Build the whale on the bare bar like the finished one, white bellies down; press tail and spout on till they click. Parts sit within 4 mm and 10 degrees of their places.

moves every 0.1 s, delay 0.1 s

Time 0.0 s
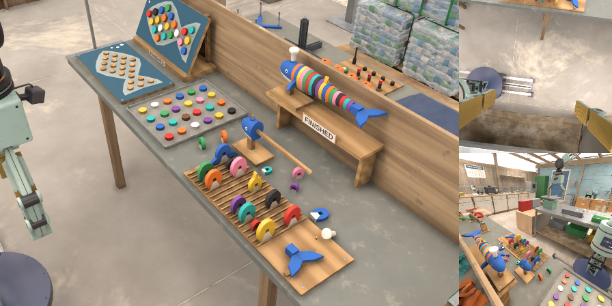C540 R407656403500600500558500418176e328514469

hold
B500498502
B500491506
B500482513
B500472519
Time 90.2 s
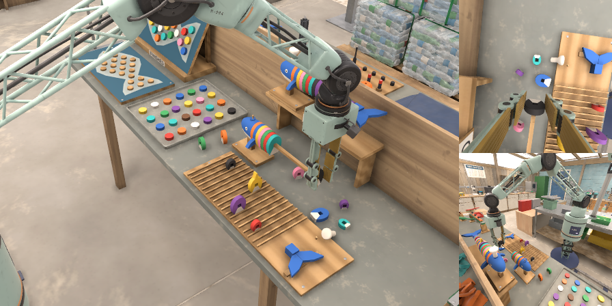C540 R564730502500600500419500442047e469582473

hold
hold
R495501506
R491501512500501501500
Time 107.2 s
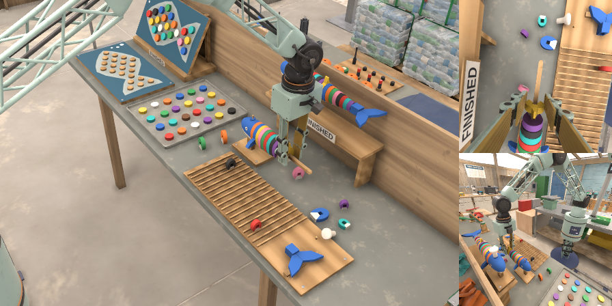C540 R544730529500600500419500442043e459576489

R492500510
hold
hold
R500500500501500500519
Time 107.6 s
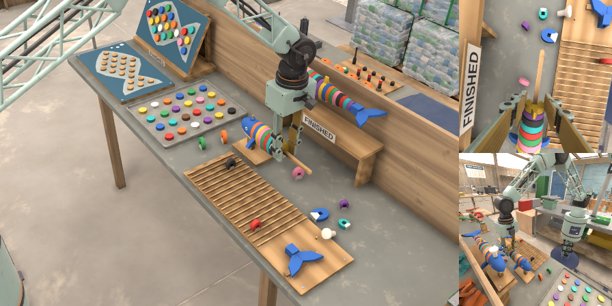C540 R542730533500600500419500442043e457575492

R500499500
hold
R500497499
R504491492500503500500
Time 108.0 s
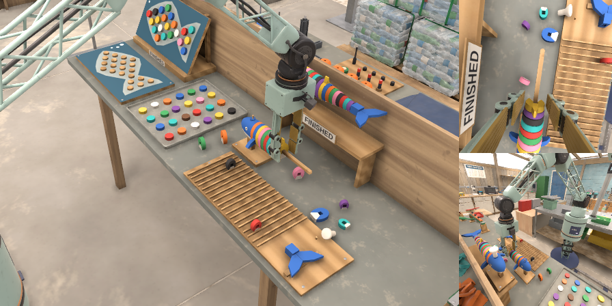C540 R541730533500600500419500441062e457574492

R508485484500507500500
R512485478500513500500
R513490475500518501500
R513495475500520501500
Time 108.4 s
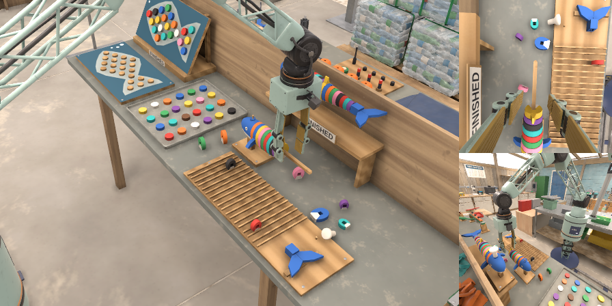C540 R545724526500600500412500453062e457572488

R513496475500520500500
R512496477500520500500
R511497479499520500500
R511498480499520500500
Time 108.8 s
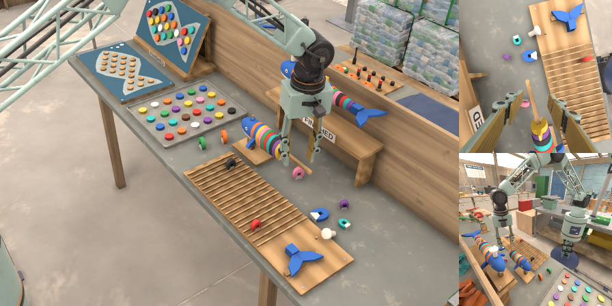C540 R550723516499600501402500480062e459572481

R510498481499519500500
R510498480499519499500
R510499480499520499500
R509500482500520500500
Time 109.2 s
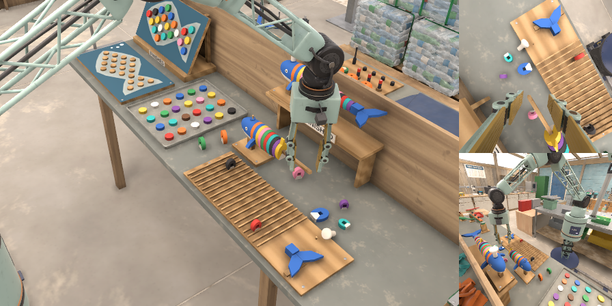C540 R554722508500600500400500509062e461572476

R510501481500520500500
R510504481500520500500
R509505482499519500500
R509509483499519500500
